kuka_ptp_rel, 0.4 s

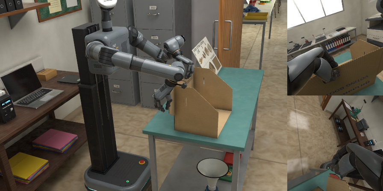R joints 86 65 -98 75 -73 100 -20, 527 -280 200, 3 25 -97, -77 -62 -18, 6, tips 18 37 123, 25 59 125, 6 59 124, -14 58 121. L joints 33 33 -21 116 -147 80 -130, 547 14 268, 12 -36 -93, -99 2 -14, 0, tips 17 -33 122, 23 -46 123, 6 -46 123, -13 -48 121. Torso joints 686. Base. Camera 1085 -1609 937, -41 81 -41, 90 43 -7

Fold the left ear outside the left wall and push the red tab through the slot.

R: PTP_REL {A1 -0.88, A2 -2.66, A3 1.11, A4 -1.92, A5 4.68, A6 -0.17, A7 10.82}
R: GRIP(12.8)
R: SET_thumb({thumb_x 0.3, thumb_y -2.1, thumb_z -0.2})
R: SET_index({index_x 0.4, index_y 1.5, index_z -0.1})
R: SET_middle({middle_x 0.0, middle_y 1.6, middle_z -0.2})
R: SET_ring({ring_x -0.3, ring_y 1.4, ring_z 0.0})
